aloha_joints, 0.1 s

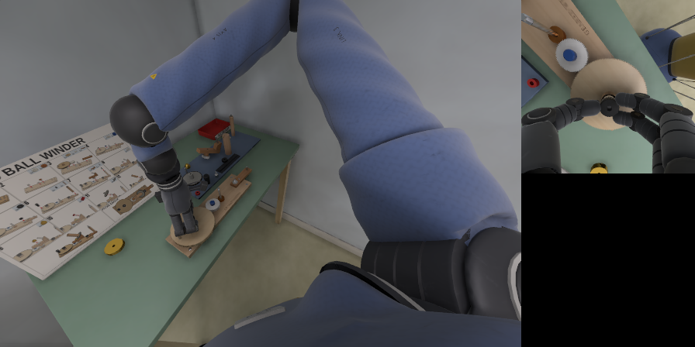R joints 115 16 -109 132 -65 11 34, 498 31 66, -1 1 -100, -98 18 1, 19, tips 0 -22 158, 15 20 160, -15 18 160. Torso joints 589. Base. Camera 129 -39 577, 63 -32 -70, -45 -89 0
[2.016, 0.288, -1.897, 2.302, -1.139, 0.195, 0.597, 0.12, 0.000, -0.022, 0.158, 0.015, 0.020, 0.160, -0.015, 0.018, 0.160, 0.589, 0.000, 0.000, 0.000]

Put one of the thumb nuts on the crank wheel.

[2.005, 0.295, -1.884, 2.304, -1.155, 0.194, 1.019, 0.03, 0.000, -0.016, 0.155, 0.015, 0.012, 0.157, -0.015, 0.013, 0.157, 0.589, 0.000, 0.000, 0.000]
